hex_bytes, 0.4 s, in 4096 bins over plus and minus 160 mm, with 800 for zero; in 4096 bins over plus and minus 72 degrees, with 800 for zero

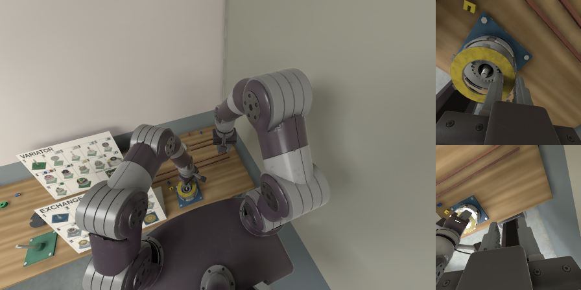R 25 591 387, -1 100 0, 100 1 9, 31. L -144 804 318, 0 100 0, 63 0 78, 21. Base. Camera 1755, 0 82 57, 100 0 0

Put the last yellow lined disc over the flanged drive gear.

800800800800800800AA78167F78E5800800800E66800800800
